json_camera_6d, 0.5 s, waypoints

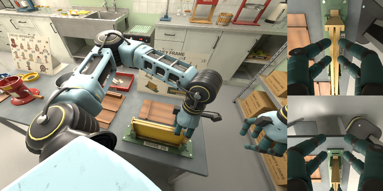R 365 152 369, 0 68 73, -25 71 -66, 30, tips 19 -23 131, 19 23 131, -19 23 131, -19 -23 131. L 143 130 428, -2 69 73, -26 70 -67, 11, tips 19 13 131, 19 -14 130, -19 -14 131, -19 12 131. Base. Head 45 47. Camera 576, 0 -68 -73
{"right": {"position": [0.365, 0.152, 0.369], "rotation": [0.968, 0.181, -0.175, -0.252, 0.708, -0.660], "gripper": 0.030, "thumb": [0.019, -0.023, 0.131], "index": [0.019, 0.023, 0.131], "middle": [-0.019, 0.023, 0.131], "ring": [-0.019, -0.023, 0.131]}, "left": {"position": [0.143, 0.130, 0.428], "rotation": [0.966, 0.198, -0.164, -0.256, 0.699, -0.668], "gripper": 0.011, "thumb": [0.019, 0.013, 0.131], "index": [0.019, -0.014, 0.130], "middle": [-0.019, -0.014, 0.131], "ring": [-0.019, 0.012, 0.131]}, "base": [0.000, 0.000, 0.000], "head": [0.784, 0.819]}

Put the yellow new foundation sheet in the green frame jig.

{"right": {"position": [0.365, 0.152, 0.369], "rotation": [0.968, 0.181, -0.175, -0.252, 0.707, -0.661], "gripper": 0.030, "thumb": [0.019, -0.023, 0.131], "index": [0.019, 0.024, 0.131], "middle": [-0.019, 0.023, 0.131], "ring": [-0.019, -0.024, 0.131]}, "left": {"position": [0.143, 0.076, 0.370], "rotation": [0.966, 0.198, -0.164, -0.257, 0.699, -0.667], "gripper": 0.040, "thumb": [0.019, 0.028, 0.131], "index": [0.019, -0.028, 0.131], "middle": [-0.019, -0.029, 0.131], "ring": [-0.019, 0.028, 0.131]}, "base": [0.000, 0.000, 0.000], "head": [0.783, 0.819]}
